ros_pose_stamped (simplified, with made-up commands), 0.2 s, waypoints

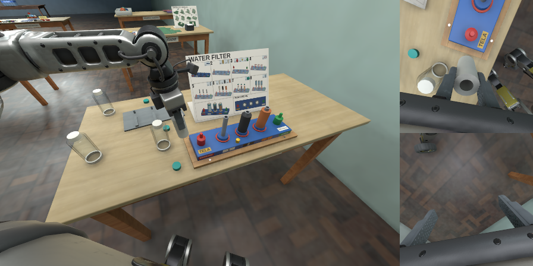R 330 -431 228, 1 0 -100, 100 9 1, 110. L 416 168 180, 10 -12 -99, -76 -65 0, 35. Base. Head 15 46. Camera 118 21 464, 67 18 -72, 26 -97 0
right_pose: {position: {x: 0.3295, y: -0.4307, z: 0.2280}, orientation: {x: 0.676, y: 0.737, z: 0.003, w: 0.001}}
right_gripper: {position: 0.1100}
left_pose: {position: {x: 0.4163, y: 0.1679, z: 0.1803}, orientation: {x: 0.905, y: -0.419, z: 0.069, w: 0.033}}
left_gripper: {position: 0.0350}
base: {forward: 0.0000, left: 0.0000, turn_left: 0.000}
head: {pan: 0.259, tilt: 0.800}

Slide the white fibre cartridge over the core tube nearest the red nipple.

right_pose: {position: {x: 0.3296, y: -0.4309, z: 0.2282}, orientation: {x: 0.674, y: 0.739, z: 0.001, w: 0.002}}
left_pose: {position: {x: 0.4795, y: 0.0809, z: 0.2156}, orientation: {x: 0.904, y: -0.419, z: 0.075, w: 0.034}}
left_gripper: {position: 0.0323}
base: {forward: 0.0009, left: 0.0000, turn_left: 0.000}
head: {pan: 0.258, tilt: 0.799}
